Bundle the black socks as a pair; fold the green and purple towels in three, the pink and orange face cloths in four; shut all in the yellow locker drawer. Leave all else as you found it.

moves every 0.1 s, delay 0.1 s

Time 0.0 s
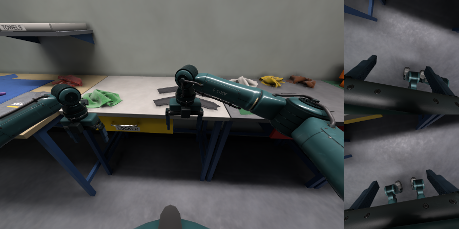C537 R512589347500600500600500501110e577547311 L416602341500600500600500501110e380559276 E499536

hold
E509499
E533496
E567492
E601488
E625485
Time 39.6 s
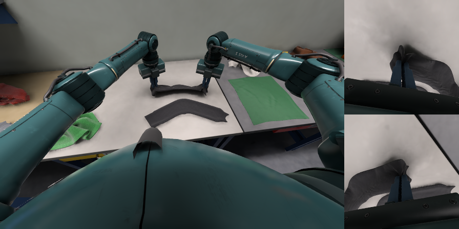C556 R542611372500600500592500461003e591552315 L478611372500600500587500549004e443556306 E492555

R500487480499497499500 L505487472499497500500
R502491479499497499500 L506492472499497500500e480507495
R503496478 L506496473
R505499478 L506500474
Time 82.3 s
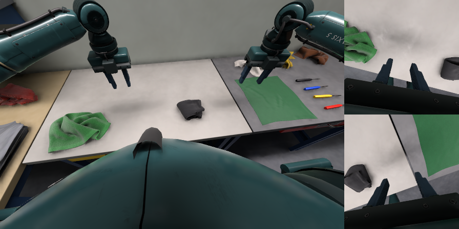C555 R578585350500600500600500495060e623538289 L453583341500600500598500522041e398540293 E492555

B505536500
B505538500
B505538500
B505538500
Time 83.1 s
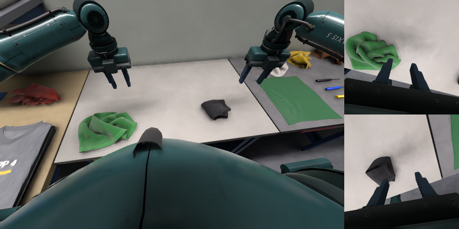C555 R578585350500600500600500495060e624538288 L453583341500600500598500522041e399540293 E492555

B503526499
B503521500
B502516500
B501511500
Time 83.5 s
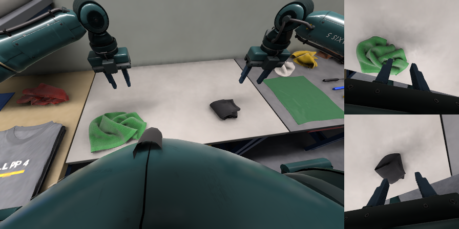C555 R578585350500600500600500495060e623538288 L453583341500600500598500522041e398540293 E492555

B500506500
hold
hold
hold
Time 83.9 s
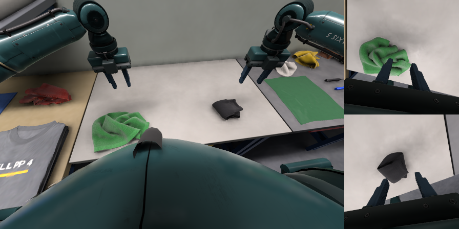C555 R578585350500600500600500495060e622538289 L453583341500600500598500522041e397540293 E492555

E509498
E528493
E546488
E550487
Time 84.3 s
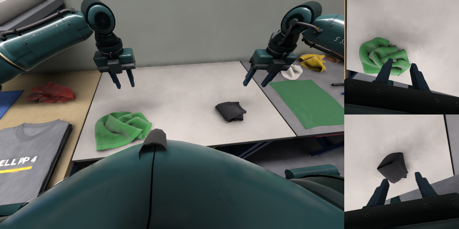C555 R584585345500600500599500490060e625538282 L459583344500600500599500517041e400540298 E495554

E536491
hold
hold
hold
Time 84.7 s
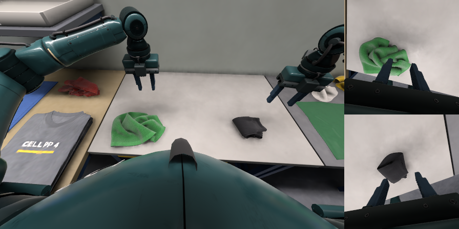C553 R600586331500600500597500475060e631538262 L476584348500600500600500502041e411541312 E504552

hold
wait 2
R499500500500503500497 L505501495500494500500
R498500500500506500500 L511502489500487500497
R495501501500508500500 L514503487499484501500
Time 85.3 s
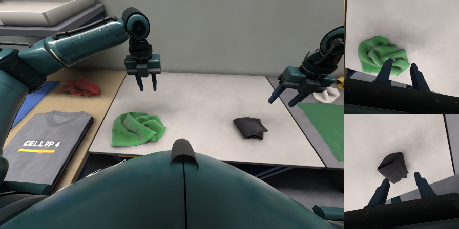C553 R600586330500600500596500472057e631539261 L478584347500600500600500507040e412541312 E504552

R493501501500508500496 L513504488499484501500
R491501502500508500500 L512507488499484501500
R490501502500508500500 L511508488500484500500
R488502502500508500500 L511510488500484500500
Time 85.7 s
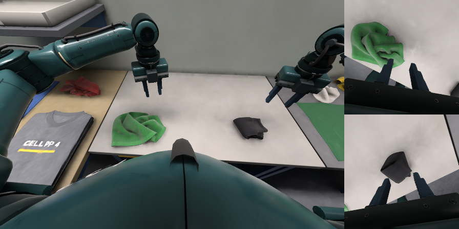C552 R597586331500600500592500461053e630539263 L483586342499600499595502530038e415542314 E504552

R486503502500508500496 L511511489499485501500
R484503503500508500500 L510513489499484501500
R483503503500508500497 L508513490499484501500
R481502503500508500500 L507515490500484500500
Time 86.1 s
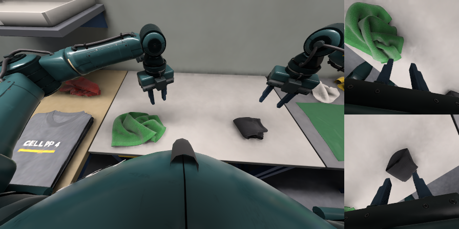C553 R591588332500600500587500451046e629539266 L487591337498600498586503551038e417545314 E504552

R480503504500508500500 L507515491500484500497
R479503504500508500500 L507516491499484500500e503507500
R479504504500507500496 L506517491499485501500e503506500
R477504504500507500500 L504518491500484501500
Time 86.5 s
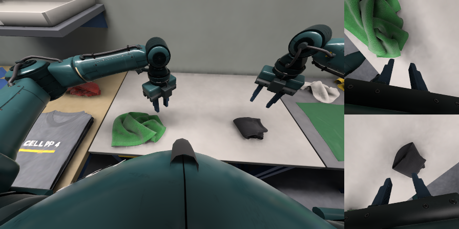C553 R583589333500600500581500441042e626540271 L490597333498600497572504569035e419549314 E504552

R477504504500508501500 L503519492500484501500
R476504504500508501500 L502519492499484500500
R476505504500508500495 L502520493499485500500
R473507504500510500500 L501523493499487501500
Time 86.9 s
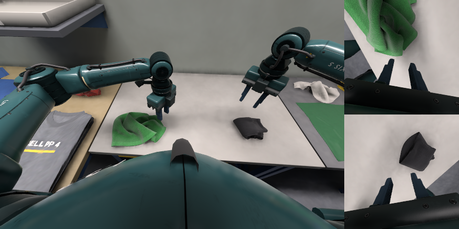C552 R573591335500600500574500432038e623541277 L491605329498600495554505584035e420553314 E504552

R469509505500513500497 L500527493499489501500
R464512506500515500500 L500531493499491501500
R463513506500514500500 L500533495499492500500
R475509504501509501500 L500522497500495500500
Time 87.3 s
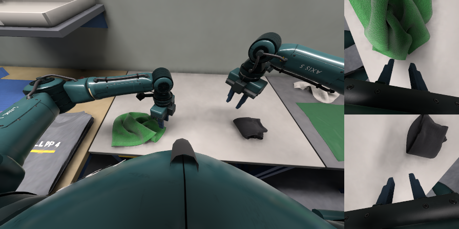C552 R560595337501600499560499420034e616543285 L492617327497600494541507591035e420559312 E504552

hold
hold
R500499500500500500500
Re500495501
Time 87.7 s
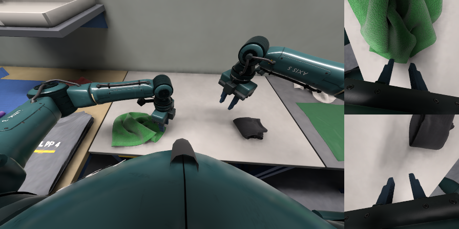C552 R556596338500600500555500417034e613545289 L492621326497600494538507592035e420562312 E504552

L500500500e500498501
R501500500 Le500496501
hold
hold
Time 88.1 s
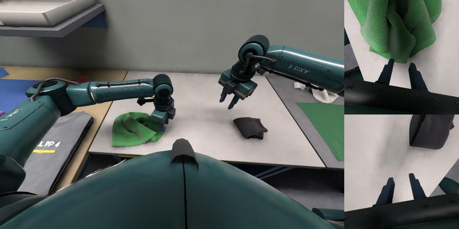C552 R555596338500600500555500417034e613543289 L491621326497600494538507592035e420561312 E504552

L500504500
L500508500
L500510500
L500510500
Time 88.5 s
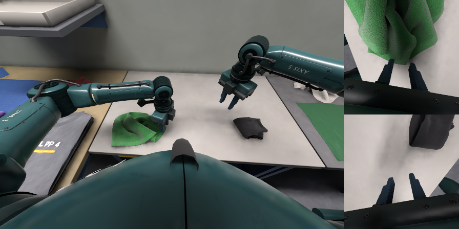C552 R555596338500600500555500417034e613543289 L491623326497600494538507592035e420562312 E504552

hold
L500502500
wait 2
L500501500
L500502500
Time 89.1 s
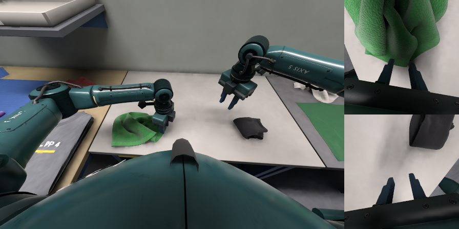C552 R555596338500600500555500417034e613543289 L492625326497600494538507592035e420563311 E504552

L500503500
L500503500499500500497
L500503500499500500496
L500504500500500500490
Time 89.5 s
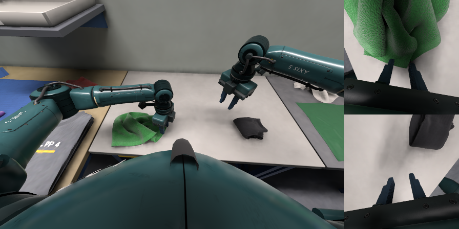C552 R555596338500600500555500417034e613543289 L491626326497600493538508592031e420564311 E504552

L500504500501500500503
hold
hold
hold
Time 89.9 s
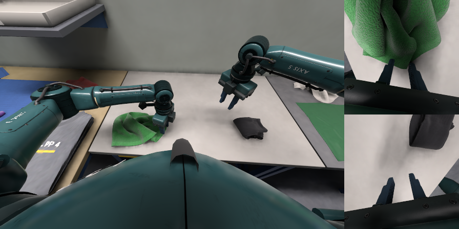C552 R555596338500600500555500417034e613543289 L492626326497600494538507592034e421564311 E504552

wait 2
L499503499499500500490
L499503499499500500490
L499503499500500500490
L500503500500500500495
hold
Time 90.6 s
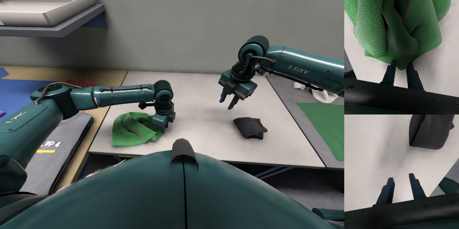C552 R555596338500600500555500417034e613543289 L492626326497600493538507592024e421564311 E504552

hold
L499502500501500499497
hold
L500503501500500500491
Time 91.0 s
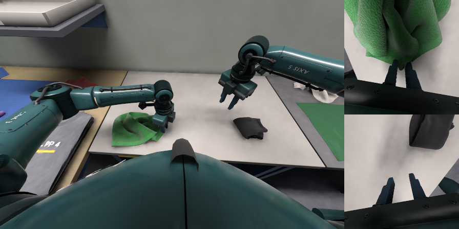C552 R555596338500600500555500417034e613543289 L491626326498600493538507592018e420564311 E504552

L500503501500500500491
L500503501500500500495
L499503500501500500495
hold
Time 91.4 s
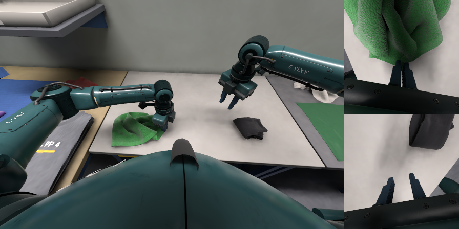C552 R555596338500600500555500417034e613543289 L492626326497600493538508592005e420564311 E504552

hold
hold
hold
R496500500 L498490497501507499500
R491500500 L496478495503515498500
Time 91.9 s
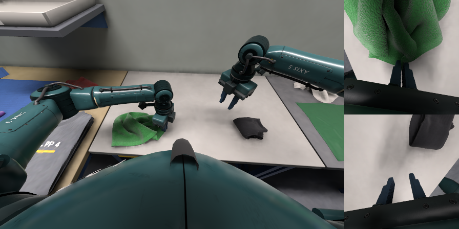C552 R555596338500600500555500417034e613543289 L492626326497600494539507592005e420564311 E504552

R489500500 L495472494504518498500
R489500500 L494474493503519498500
R489500500 L494478493502519499500
R489501500 L492482493501519499500
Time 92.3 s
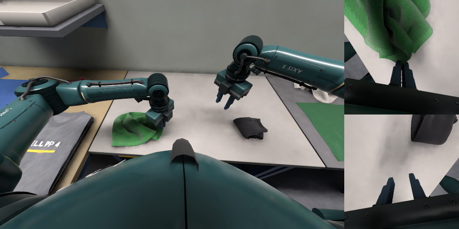C552 R551596338500600500555500417034e611543291 L489615323500600499561501579004e416559311 E504552

R489501500 L491485492500519500500
R488501500 L489486491500519500500
R489502500 L489487491500519500500
R489502500 L488487491500520500500e486489496
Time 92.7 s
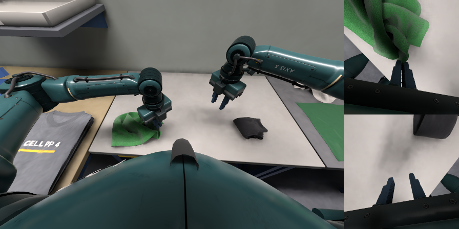C553 R546596338500600500555500417034e608543293 L485609320500600500580500559004e411555310 E504552

R488502500 L487488491500520500500e487488496
R488502500 L486490490500519500500
R488503500 L486491491500519500500
R489502500 L486492492500519501500
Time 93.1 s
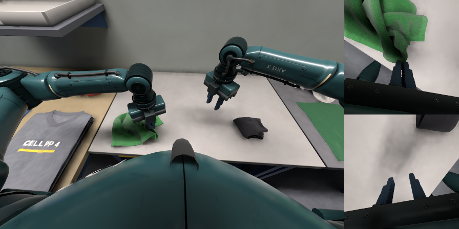C553 R541597338500600500555500417034e605544296 L480604316501600500594499535004e406551308 E504552

R489503500 L486493494500519501500
R488503500 L486494494500519500500
R488503500 L487494495499520500500
R487502500 L488495496500520500500
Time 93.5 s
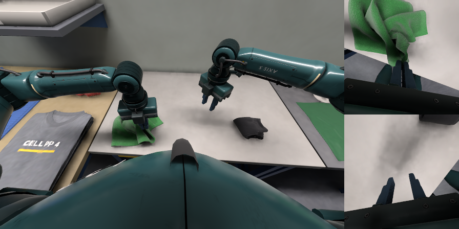C553 R537598338500600500555500417034e602544298 L474601313500600500600500508004e400549305 E504552

R488502500 L488496498500519501500
R488502500 L488497498500519500500
R488503500 L488497497500519500500
R488503500 L488497497500519500500
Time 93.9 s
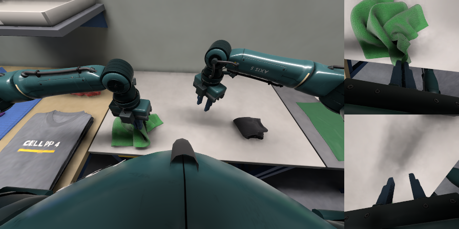C552 R532599338500600500555500417034e598545300 L469599312500600500598500480004e395547302 E504552

R487503500 L488497498500520501500
R488503500 L488497498500519500500
R487504499 L488497498500519500500e488494490
R487504499 L488497498500519500500e488492490
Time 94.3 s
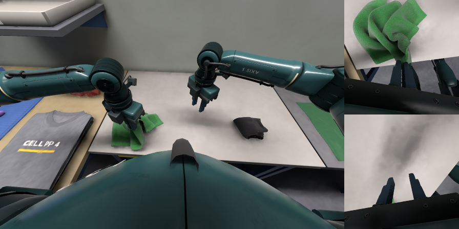C553 R527601337500600500555500417034e594546302 L464598311500600500589500454004e391546298 E504552

R487503500 L488498499500520501500e490496491
R488503500 L488499499500520500500e491498490
R487503500 L488499499500519500500
R486504500 L488499498500519500500
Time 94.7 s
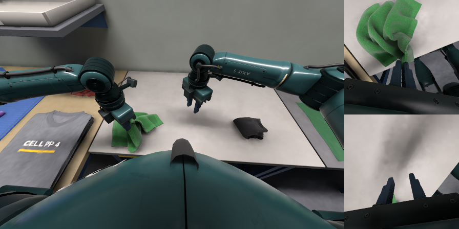C553 R521602337500600500555500417034e590547304 L459597311500600500573500431004e387544294 E504552

R486504500 L489499499500519500500
R488504500 L490499500500518500500
R492502500 L493500500500512500500
hold
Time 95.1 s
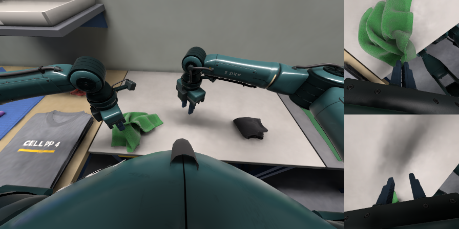C552 R516604337500600500555500417034e585548306 L455597310500600500553500415004e383543289 E504552

L500500500
hold
R498500500
R484501498
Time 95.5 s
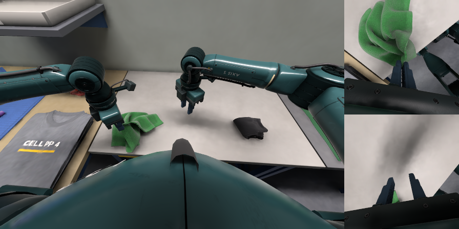C552 R516604337500600500555500417034e584548306 L455597310500600500551499414004e382543289 E504552

R469503496501500501500
R463506495502500502500
R464509495503500502500
R468512496502500502500
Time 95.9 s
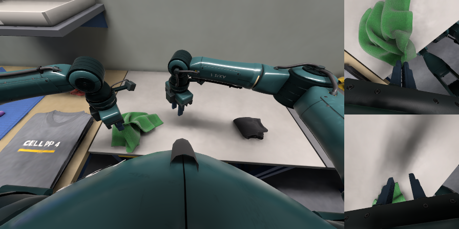C552 R504605336499600502555503417034e577549308 L455597310500600500551500414004e382543289 E504552

R470513497502500502500
R475515498
R478518499502500501500
R481524499
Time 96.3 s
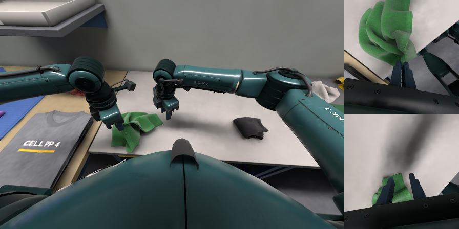C552 R492611335497600504555506417034e567552310 L455597310500600500551500414004e382543289 E504552

R484527500
R491519500
hold
R500501500
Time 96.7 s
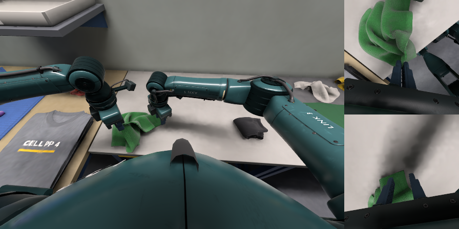C553 R487620334496600506555507417034e560557309 L455597310500600500551499414004e382543289 E504552

hold
R500501500500500500497
R500504501500500500497
R500508502
R501511502
